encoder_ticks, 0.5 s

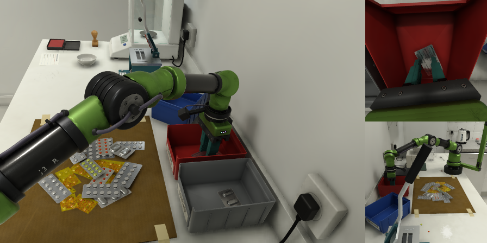R joints 8 66 -5 41 -20 87 0, 590 -102 33, 0 0 -100, 60 80 0, 28. Camera 27 -295 539, 73 37 -58, 52 -84 12
2139,2797,1988,2516,1816,3037,2045,28

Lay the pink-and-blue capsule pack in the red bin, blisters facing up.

2140,2755,2024,2614,1810,2963,1917,60
